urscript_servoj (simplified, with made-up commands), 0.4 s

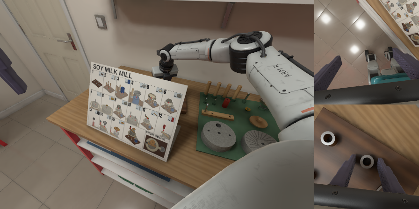R joints 98 37 -120 56 98 -56 35, 676 -383 46, 33 -9 -94, -27 -96 0, 54. L joints 146 27 -116 86 -43 98 -129, 415 145 373, 0 0 -100, 0 -100 0, 128. Torso joints 400. Base. Head -30 43. Camera 142 -41 494, 63 -37 -68, -50 -87 0
right: servoj([1.7112, 0.6457, -2.0990, 0.9848, 1.7110, -0.9806, 0.6172])
right: rq_move(148)
left: servoj([2.5434, 0.4650, -2.0270, 1.4937, -0.7429, 1.7125, -2.2573])
left: rq_move(0)
set_torso([0.400])
set_base([0.000, 0.000, 0.0000])
set_head([-0.5251, 0.7517])

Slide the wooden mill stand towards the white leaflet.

right: servoj([1.7123, 0.6481, -2.0984, 0.9898, 1.7083, -0.9809, 0.6205])
right: rq_move(255)
